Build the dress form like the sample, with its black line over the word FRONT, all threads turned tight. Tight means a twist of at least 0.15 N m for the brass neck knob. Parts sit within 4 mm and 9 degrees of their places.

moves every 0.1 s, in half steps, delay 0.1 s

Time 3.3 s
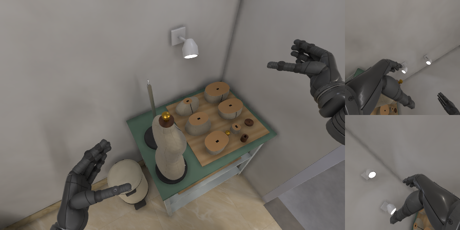C553 R572570352436512576576495565096t515488623i521606624m504606625r487607622l472604602e656579278 L467592288581490557558503418096t515512623i521394624m504394625r487393622l472396602e444661192

R497512506492494499500e507520511
R495516505490490501500e508526515
R493520507488486500500e510532517
R489524507486484500500e510538519
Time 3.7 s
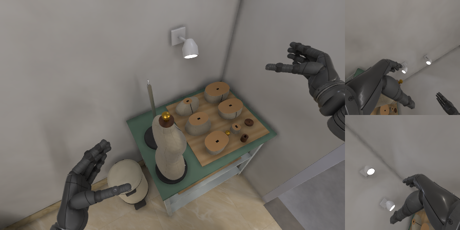C553 R571573353432516572573498569096t515488623i521606624m504606625r487607622l472604602e657583280 L467592288581490557558503418096t515512623i521394624m504394625r487393622l472396602e444661192

R483528506484480502500e509546523
R472530500481472504500e509552527
R457532491479464509500e506556531
R435536474475454519500
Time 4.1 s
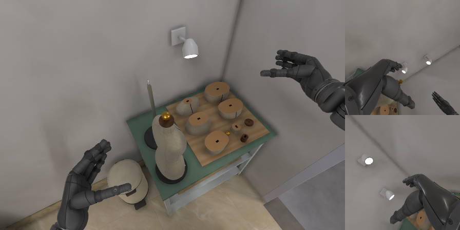C553 R567579354422523558561508579096t515488623i521606624m504606625r487607622l472604602e659592285 L467592288581490557558503418096t515512623i521394624m504394625r487393622l472396602e444661192

R413532453472444531500
R402518427470438545500
R407500410465436554500
R422482398460438562500
